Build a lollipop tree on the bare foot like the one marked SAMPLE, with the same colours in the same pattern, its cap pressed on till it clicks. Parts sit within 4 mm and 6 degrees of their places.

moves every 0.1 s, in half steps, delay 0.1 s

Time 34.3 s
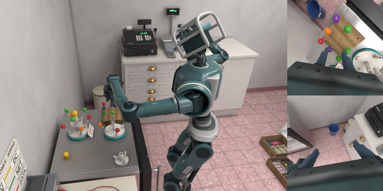C531 R560649690437575522501472596110e644655645 L447704562478594526553533422042e484659478

L512512562499508516500
L509508541501506510500
L504504519
hold
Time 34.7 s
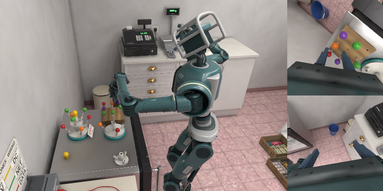C531 R560649690437575522501472596110e644655645 L450706576470592526544538419042e484659488

L500500500
hold
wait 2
L495516504499500502500
L491532506
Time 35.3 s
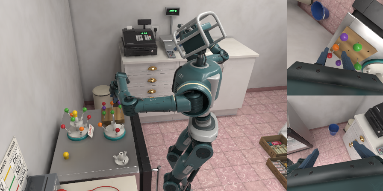C531 R560649690437575522501472596110e644655645 L450706577469591526544538419042e484659489

L489544510
L487544509
L487538509
L490530508
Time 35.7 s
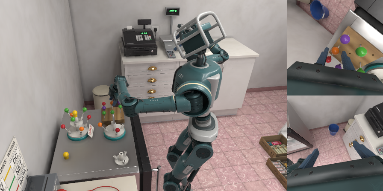C531 R560649690437575522501472596110e644655645 L448714578469591526543538418042e485663492

L494516506
hold
hold
L500500500500500500475
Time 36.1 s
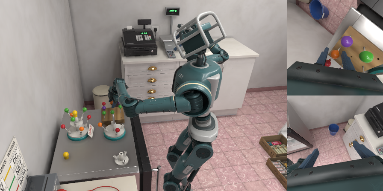C531 R560649690437575522501472596110e644655645 L446718579469591526543538418042e485664493

hold
hold
hold
hold
